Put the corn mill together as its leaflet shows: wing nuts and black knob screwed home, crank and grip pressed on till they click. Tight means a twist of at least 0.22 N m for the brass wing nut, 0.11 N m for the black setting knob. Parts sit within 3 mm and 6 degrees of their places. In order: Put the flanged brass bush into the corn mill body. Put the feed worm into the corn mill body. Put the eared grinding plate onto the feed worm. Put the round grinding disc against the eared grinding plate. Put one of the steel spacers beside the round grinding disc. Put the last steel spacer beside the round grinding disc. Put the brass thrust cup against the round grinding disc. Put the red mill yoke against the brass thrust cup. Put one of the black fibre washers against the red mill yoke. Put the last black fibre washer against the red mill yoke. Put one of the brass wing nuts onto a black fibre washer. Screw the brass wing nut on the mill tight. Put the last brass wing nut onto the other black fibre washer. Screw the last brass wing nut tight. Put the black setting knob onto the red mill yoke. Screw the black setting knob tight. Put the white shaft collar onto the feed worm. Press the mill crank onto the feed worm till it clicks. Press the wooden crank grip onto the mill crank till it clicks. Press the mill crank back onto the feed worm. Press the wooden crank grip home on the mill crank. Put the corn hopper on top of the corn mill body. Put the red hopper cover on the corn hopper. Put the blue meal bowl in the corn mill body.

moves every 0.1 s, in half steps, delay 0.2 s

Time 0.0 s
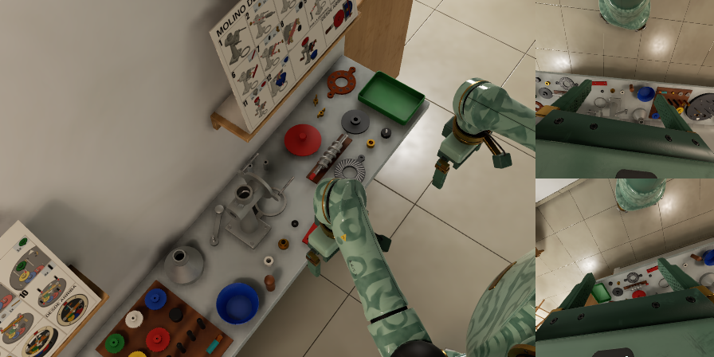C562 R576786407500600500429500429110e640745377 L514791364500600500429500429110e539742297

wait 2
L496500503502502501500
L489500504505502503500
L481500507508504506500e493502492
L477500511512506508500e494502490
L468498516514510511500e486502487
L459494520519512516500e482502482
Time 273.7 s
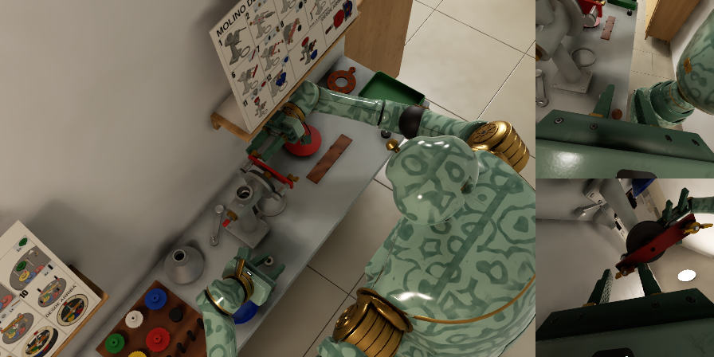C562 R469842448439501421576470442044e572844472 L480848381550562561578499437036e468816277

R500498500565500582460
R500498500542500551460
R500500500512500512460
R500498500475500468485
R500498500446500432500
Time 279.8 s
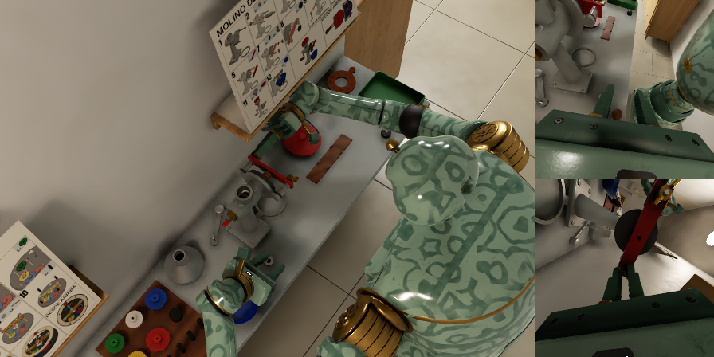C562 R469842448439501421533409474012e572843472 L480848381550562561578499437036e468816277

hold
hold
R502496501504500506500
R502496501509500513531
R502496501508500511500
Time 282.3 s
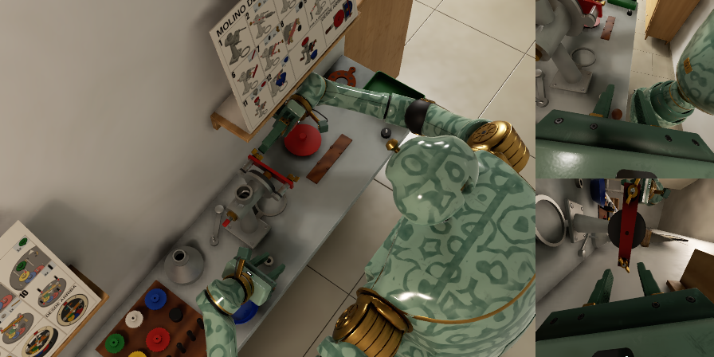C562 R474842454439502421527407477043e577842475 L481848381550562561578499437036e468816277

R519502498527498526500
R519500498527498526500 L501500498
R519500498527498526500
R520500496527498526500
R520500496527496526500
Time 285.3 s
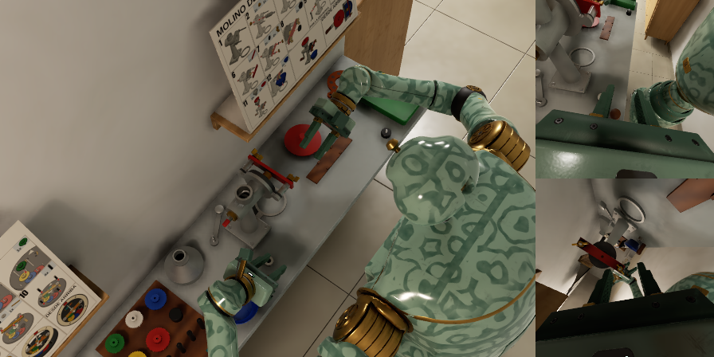C562 R504845451443532424564575484043e606840482 L481848381550562561578499437036e468815276

R519500498526488524500
R519502498526486524500e514498498
R519502498526486524500e514498498
R520500496524486523500
R519502498524484523500
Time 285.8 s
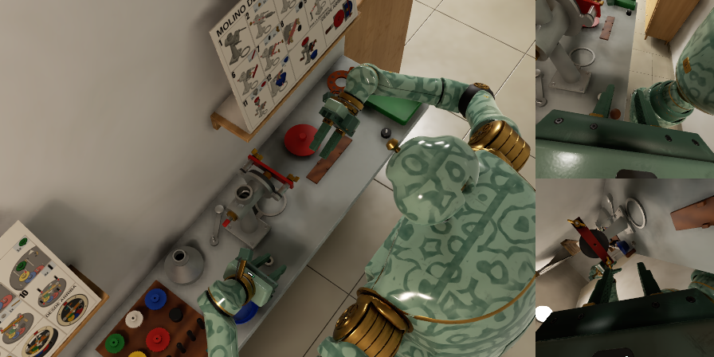C562 R508846451444537425547588509043e609838482 L481848381550562561578499437036e468815276

R519502498525484526500
R519500498526484524500
R521500499526484524500
R519500498524484523500
R519502498524484523500
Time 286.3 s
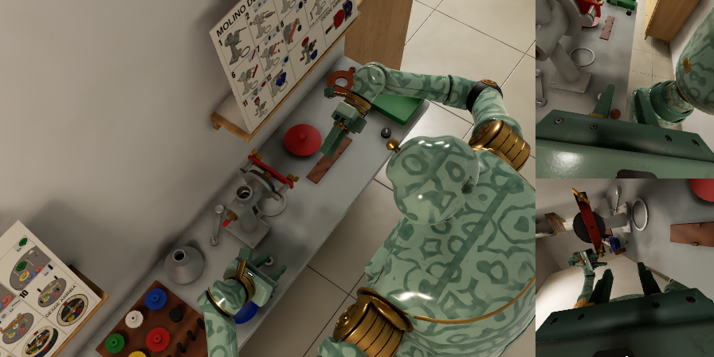C562 R514846451446542427520590538043e615836483 L481848381550562561578499437036e468815276

R519502498524484523500
R519500498524482523500
R519500498524482523500
R519502498523482522500
R521502497524482523500
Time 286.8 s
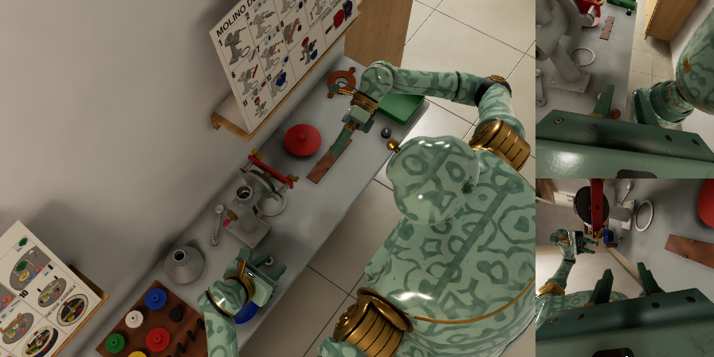C562 R519846450447547429493581559043e619833484 L481848381550562561578499437036e468815276

R521500499524482523500
R519500498524480523500
R519500498524480520500
R519502498524482520500
R519502498523480522500
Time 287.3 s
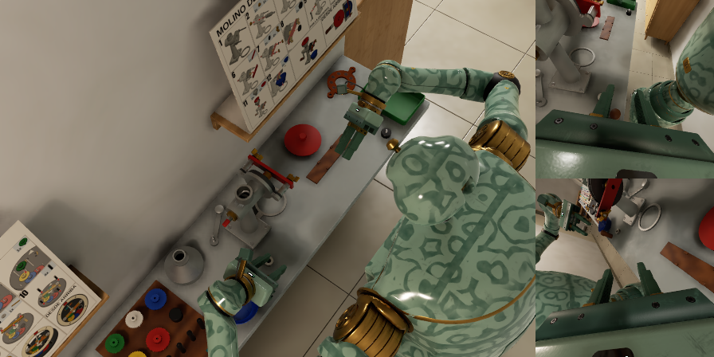C562 R524847450449552431466561571043e624829485 L481848381550562561578499437036e468815276

R519500498523480522500
R519500498524480520500
R519502498524478520500
R520500496523478522500
R521500499523478522500
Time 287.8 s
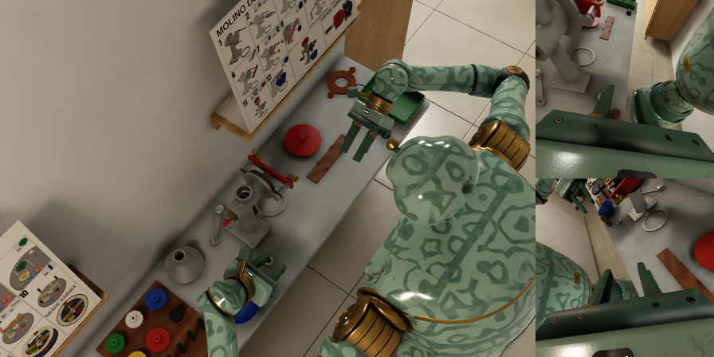C562 R528847450450556433444539574043e627826485 L481848381550562561578499437036e468815276

R521500499524478520500
R519502498524480520500
R517502497522480519500
R514500498519482516500
R507500499511490510500
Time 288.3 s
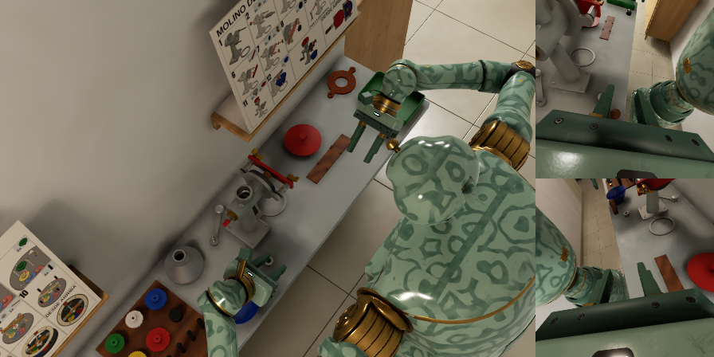C562 R534848449452560436424507564043e633820485 L481848381550562561578499437036e468815276

R503500499
hold
hold
B500498500
B500492500
B500482500
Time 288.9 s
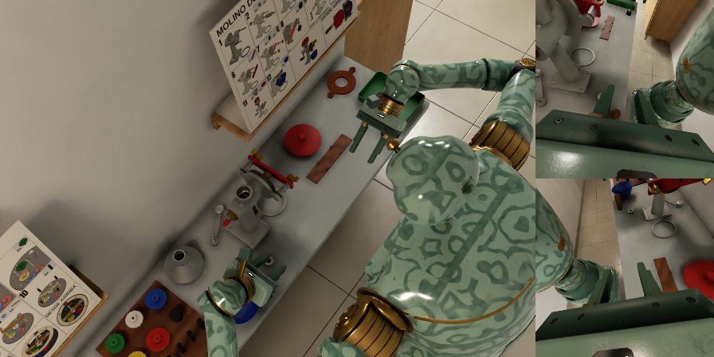C562 R535848449452561437421501561043e634819485 L481848381550562561578499437036e469815277

B499472500
B499463500
B499456500
B499451500
B499446500
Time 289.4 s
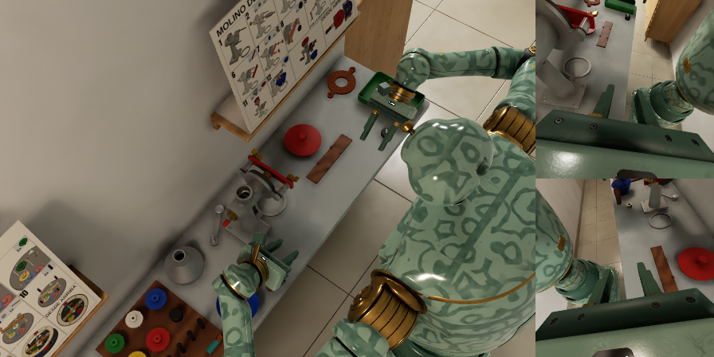C562 R545848462452561437421501561043e644819498 L492848394550562561578499437036e479815289

B499443500
B499442500
B499444499
B499446500
B499451500
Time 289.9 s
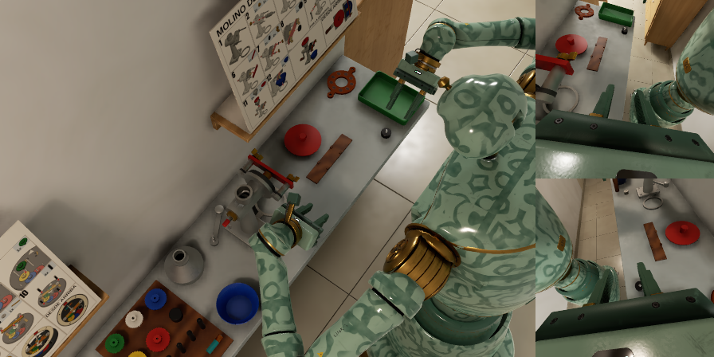C562 R565848485452561437421501561043e663819521 L511848417550562561578499437036e498815313

B499457500
B500464500
R499498497 B500472500
B499482500
hold
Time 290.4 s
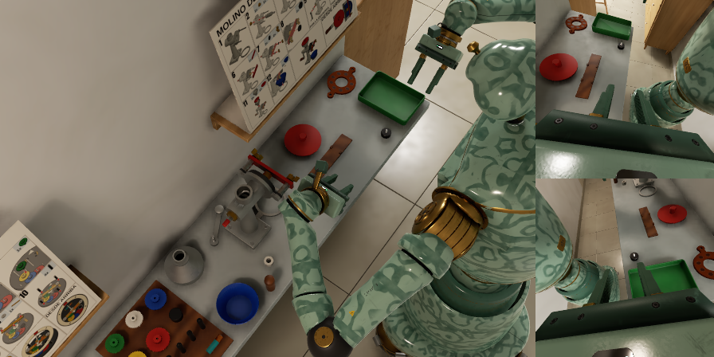C562 R578848502452561437421501561043e677819538 L524848434550562561578499437036e511815329

hold
hold
hold
hold
hold
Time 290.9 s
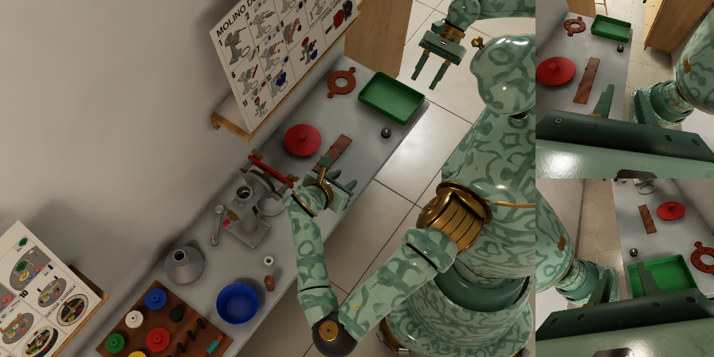C562 R579848503452561437421501561043e678819539 L525848435550562561578499437036e513815331

hold
L505502509495498502500
L515508520489496504500
L524514538481494507500
L530518552473490509500
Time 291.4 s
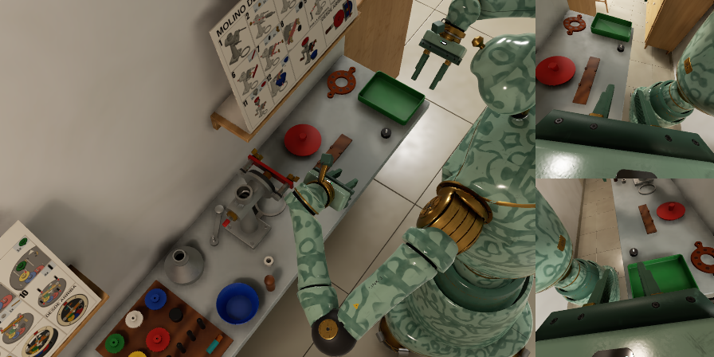C562 R579848503452561437421501561043e678819539 L527849437548565559579498438036e511817333

L534520563468488511500
L536522564467488513503
L538522565466486515500
L540520564468484516500
L543520563470484517500
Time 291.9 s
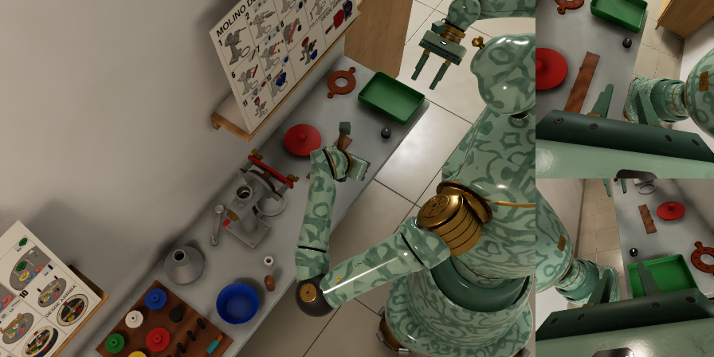C562 R579848503452561437421501561043e678819539 L534854452537581545584490447039e504826355

L542520560470484517500
L540520559472484517500
L542520560471484519500
L544518561471484519500
L544518561473484518500e536456628
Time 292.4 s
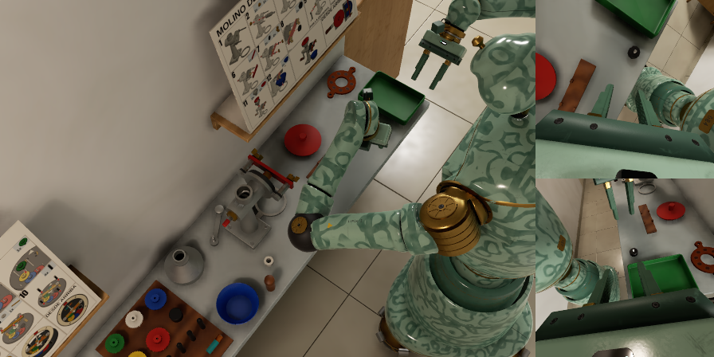C562 R579848503452561437421501561043e678819539 L546861471517596521594491466039e502825399

L541520558473484518500e542446616
L536522550477484516500e550456599
L522526533487490509500
L509528513496496505500
L501520503500500500500
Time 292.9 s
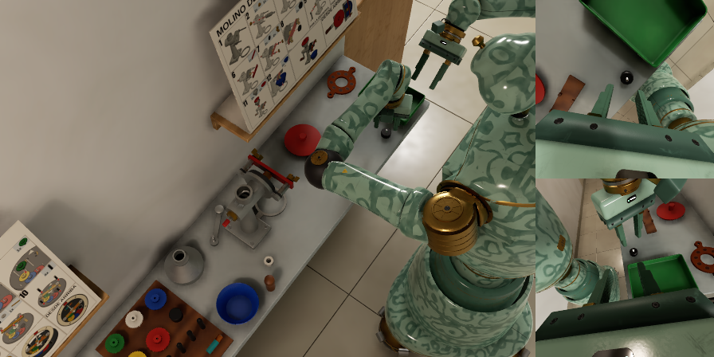C562 R580848504452561437421501561043e678819539 L556867485501600499598499480039e513815427

L500510500
L501504498
hold
hold
hold
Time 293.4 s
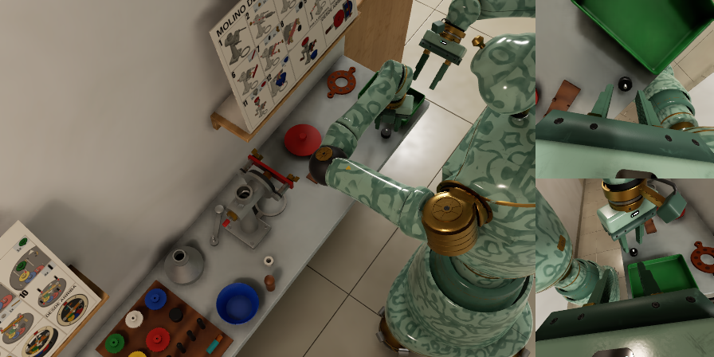C562 R579848503452561437421501561043e678819539 L556870485501600499598499480039e514816427

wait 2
L502510501500498500500
L501520503e504504502
L501530503500498500500e503502504
L502532501
L501524498
